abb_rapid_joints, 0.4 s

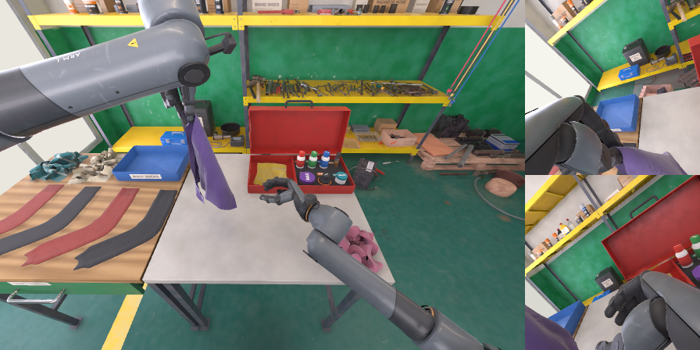R joints 8 37 -39 117 6 -22 108, 556 -11 1010, 22 93 -29, 97 -23 1, 31, tips 17 23 123, 26 70 124, 6 70 124, -13 40 67. L joints 88 66 -59 115 71 -109 96, 576 177 1251, 1 1 -100, -80 -59 -1, 0, tips 17 -44 123, 24 -53 126, 6 -45 123, -14 -43 57. Torso joints 699. Base. Head 0 42. Camera 134 0 1461, 74 0 -67, 0 -100 0
T_ROB_R: MoveAbsJ [8.3,37.5,-39.2,117.1,6.0,-22.3,107.8], vmax, fine, tool0;
T_ROB_R: g_MoveTo 30.7;
T_ROB_R: Set_thumb [17.1,23.0,123.3];
T_ROB_R: Set_index [25.6,70.0,124.4];
T_ROB_R: Set_middle [5.6,70.5,124.5];
T_ROB_R: Set_ring [-13.1,40.1,66.8];
T_ROB_L: MoveAbsJ [88.4,66.2,-58.9,114.5,70.6,-109.5,96.2], vmax, fine, tool0;
T_ROB_L: g_MoveTo 0.0;
T_ROB_L: Set_thumb [17.0,-44.2,123.2];
T_ROB_L: Set_index [24.0,-53.5,125.8];
T_ROB_L: Set_middle [5.6,-44.5,123.5];
T_ROB_L: Set_ring [-13.5,-42.5,56.6];
Set_torso [699.5];
Set_base [0.0,0.0,0.0];
Set_head [0.1,42.1];

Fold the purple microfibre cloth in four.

T_ROB_R: MoveAbsJ [8.5,37.6,-39.1,117.2,6.2,-22.4,107.8], vmax, fine, tool0;
T_ROB_R: Set_thumb [16.8,22.9,123.1];
T_ROB_R: Set_index [25.7,69.9,124.4];
T_ROB_R: Set_middle [5.6,71.1,124.2];
T_ROB_R: Set_ring [-13.2,39.8,67.1];
T_ROB_L: MoveAbsJ [97.3,63.8,-68.9,110.0,76.3,-113.7,110.4], vmax, fine, tool0;
T_ROB_L: Set_thumb [21.9,-77.5,104.6];
T_ROB_L: Set_index [22.0,-29.8,114.6];
T_ROB_L: Set_middle [5.6,-30.1,113.0];
T_ROB_L: Set_ring [-13.4,-42.1,56.9];
Set_torso [698.5];
Set_base [-0.1,0.0,0.0];
Set_head [0.0,42.0];
